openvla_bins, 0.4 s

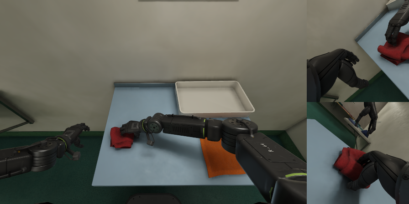R -121 173 696, -25 57 78, -96 -27 -11, 63, tips 13 2 105, 18 78 105, 4 77 105, -10 78 102, -23 79 90. L -308 159 603, 2 48 88, -7 88 -47, 60, tips 13 -3 104, 18 -76 105, 3 -76 105, -11 -75 103, -22 -75 92. Base. Head 0 52. Camera 674, 0 -62 -78

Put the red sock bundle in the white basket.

127 128 129 128 126 130 178 127 132 128 128 123 128 128 124 128 128 124 128 128 125 129 128 128 128 128 128 128 190 128 128 128 128 128 128 128 128 128 128 128 128 128 128 128 128 128 128 128 128
